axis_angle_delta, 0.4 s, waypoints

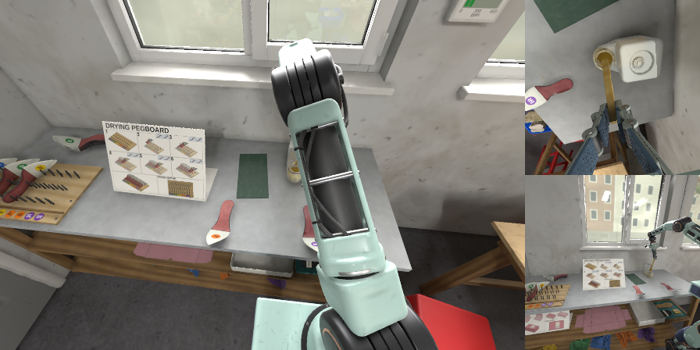R 657 28 263, 0 -31 -95, 100 -3 1, 13. Base. Head 6 49. Camera -2 143 764, 66 7 -75, 10 -99 0

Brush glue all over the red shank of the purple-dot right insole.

position: -0.1 0.1 0.7; rotation: -0.95 -0.30 -0.05 0.3; gripper: 0.9
base: 0.0 0.0 0.0
head: -0.2 -0.1
